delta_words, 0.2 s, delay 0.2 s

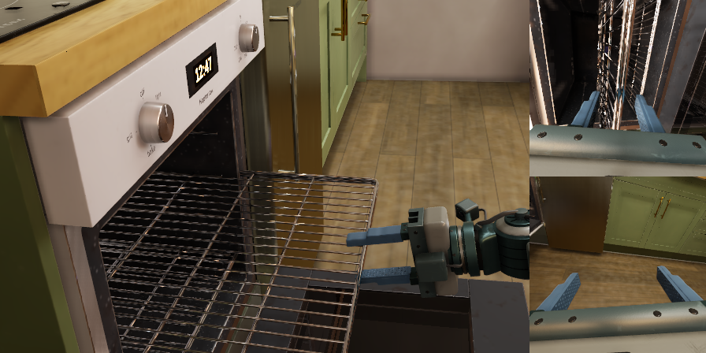R 1033 358 1269, -88 28 39, 31 -29 91, 110. L 102 475 686, -95 21 25, 20 98 -5, 50. Camera 1022, -3 45 89, 100 6 0

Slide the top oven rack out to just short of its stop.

R right 0 tipaway 0 L right 26 up 5 near 7 tipaway 0
